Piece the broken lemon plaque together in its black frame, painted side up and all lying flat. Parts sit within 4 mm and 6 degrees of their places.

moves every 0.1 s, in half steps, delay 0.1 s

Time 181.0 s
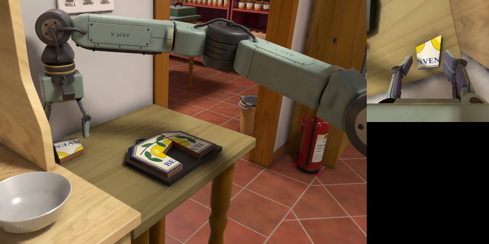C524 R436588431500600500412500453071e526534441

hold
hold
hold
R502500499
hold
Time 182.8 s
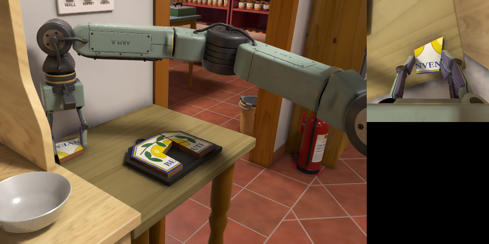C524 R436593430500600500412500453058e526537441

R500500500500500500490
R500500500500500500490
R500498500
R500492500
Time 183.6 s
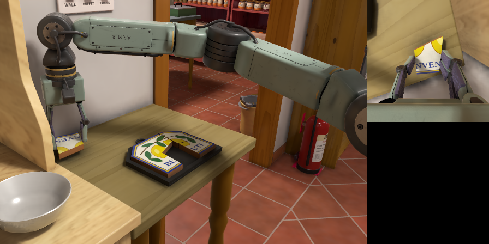C524 R437587430500600500409500458058e527534442

R548472497500558500500
R562484497500578500500
R572494494499590498500
R577498493499594498500
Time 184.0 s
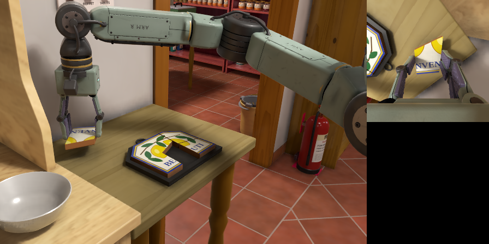C524 R448583430499600501400499501058e534530447

R580500494499596498500e567492538
R578500495497596500500e566490533
R578500495497598500500
R578500495499598498500
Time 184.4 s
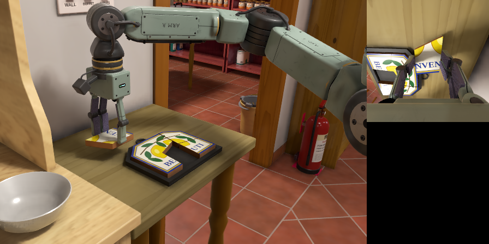C524 R464583428499600500425499566058e549528455

R578500495499596498500
R578500495499598498500
R575500494499596498500
R580502494499598498500
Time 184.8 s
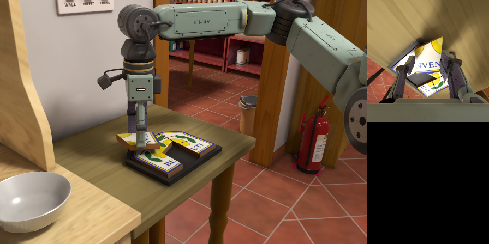C524 R481583427500600500487500599058e564522459

R575504494499594498500e568498512
R571506495499590498500e564510513
R562510497500580500500
R545508497500558500500
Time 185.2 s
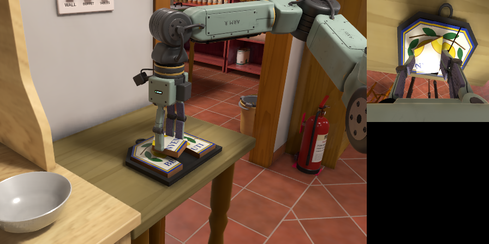C524 R497585425500600500552500585058e579520460

R528504497499536498500
R514502499499518498500
hold
hold
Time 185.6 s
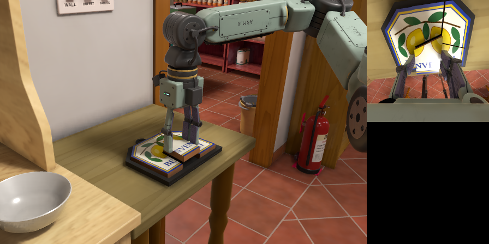C524 R502586425500600500571500571058e585517460

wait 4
R498498501
hold
hold
hold
R500502500
R500506500
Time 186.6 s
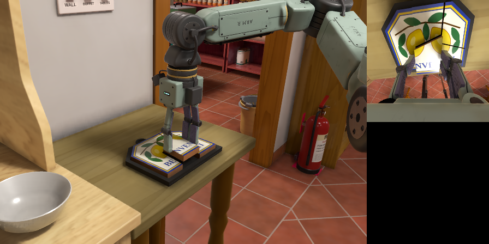C524 R502586425500600500570500571058e585517460

R500510500
R500512503
R500514503
R500512500
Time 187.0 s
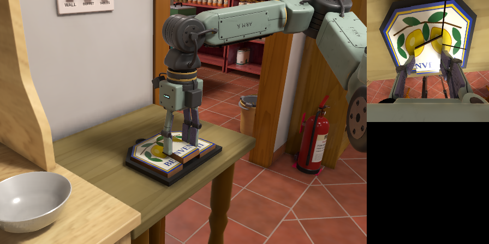C524 R502588425500600500570500571058e585518460

R500508500
R500506500
hold
hold
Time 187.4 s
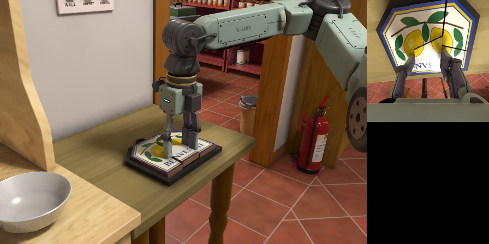C524 R502590425500600500570500571058e585519460

hold
R500500500500500500510
R500500500500500500508
hold
hold
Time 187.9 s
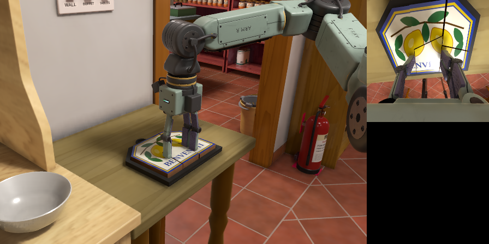C524 R502590425500600500570500571062e585519460

R500496500
R500488500
R500470500500500500540
R500450500500500500540e501504502
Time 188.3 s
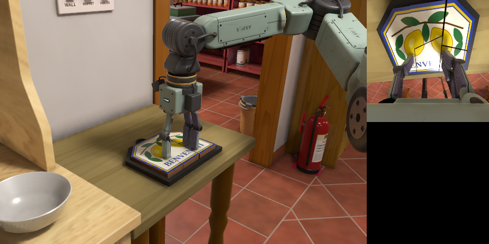C524 R502589425500600500570500571066e585518460

R500430500500500500540e501512504
R500418500500500500540e500492497
R500416500500500500540
R500422500500500500534
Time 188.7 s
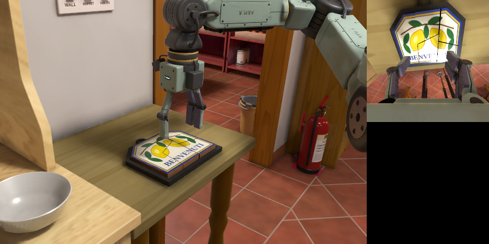C524 R502575425500600500570500571086e585518460

R500438500
R500458500
R500480500
R500494500
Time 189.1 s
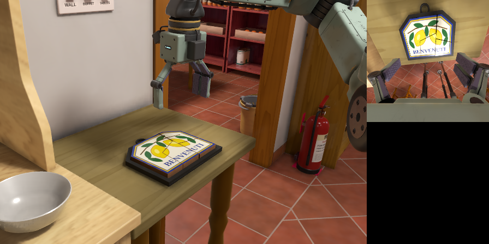C524 R502561425499600500571500571120e586512458

hold
hold
R500500500
hold
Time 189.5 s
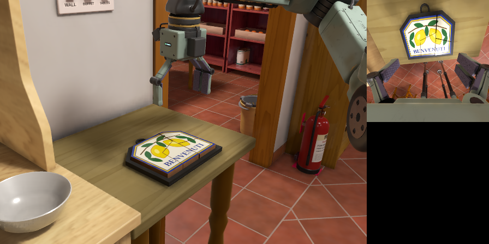C524 R502560425500600500570500571120e586511458

hold
hold
hold
hold
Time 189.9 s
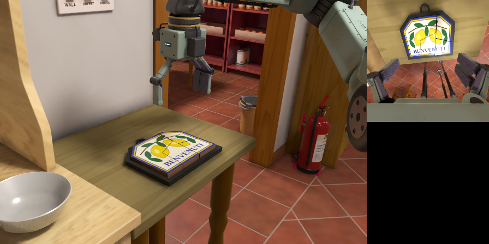C524 R502560425500600500570500571120e586511458

hold
hold
hold
hold
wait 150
done
